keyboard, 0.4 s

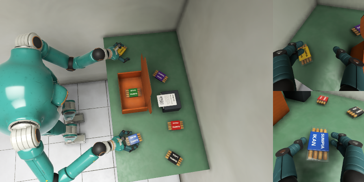R 44 1291 165, 77 56 29, 43 -13 -89, 66, tips 0 -42 146, 12 41 147, -12 41 147. L -18 1201 707, 60 66 46, 50 13 -86, 80, tips 0 49 145, 12 -48 147, -12 -48 147. Base. Camera 2116, 5 94 35, 100 -5 0

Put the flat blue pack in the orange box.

R> x23 thumb 0 8 -2 index 0 -6 -1 middle 0 -6 -1
